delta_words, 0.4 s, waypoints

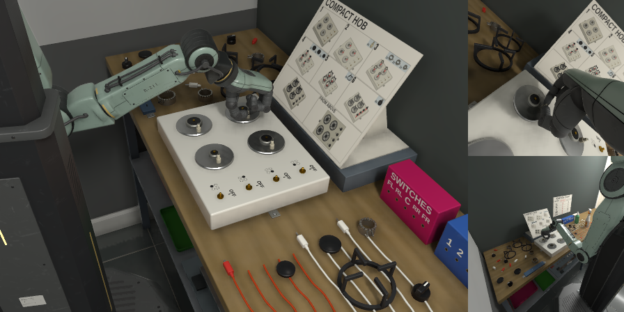R 45 682 969, 7 100 1, 86 -7 51, 0, tips 22 42 129, 25 65 131, 8 53 79, -13 50 69. Base. Camera 1559, 0 64 77, 100 -1 0

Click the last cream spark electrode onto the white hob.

R down 17 tipaway 0t501505498i501495498m500500500r500500500 B500500500
